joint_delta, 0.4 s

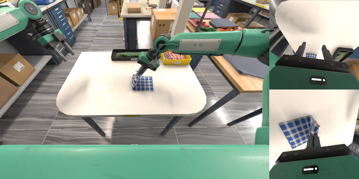R joints 103 34 -106 104 -69 53 66, 562 -27 86, -1 48 -88, 6 88 47, 3. L joints 105 58 -97 82 120 -93 108, 615 367 169, -13 -37 -92, 98 -16 -7, 59. Torso joints 526. Base. Head 0 52. Camera 130 1 490, 61 0 -79, 0 -100 0

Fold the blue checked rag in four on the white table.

R447573522521519455424497 B500500500
